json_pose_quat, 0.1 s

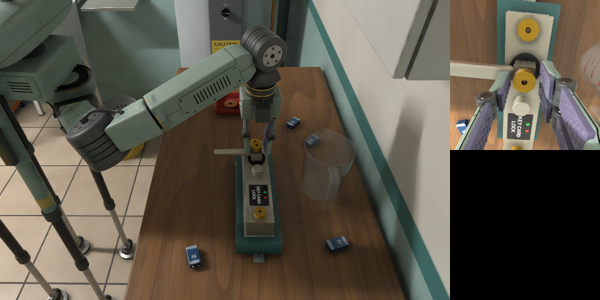R 735 -123 149, 0 1 -100, 99 17 0, 34. Base. Camera 730 -742 702, -9 73 -68, 99 10 -2
{"arm": {"position": [0.735, -0.123, 0.149], "rotation": [0.001, -0.645, -0.764, -0.003], "gripper": 0.034}, "base": [0.000, 0.000, 0.000]}

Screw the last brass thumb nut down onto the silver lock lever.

{"arm": {"rotation": [0.002, -0.436, -0.900, -0.002]}}
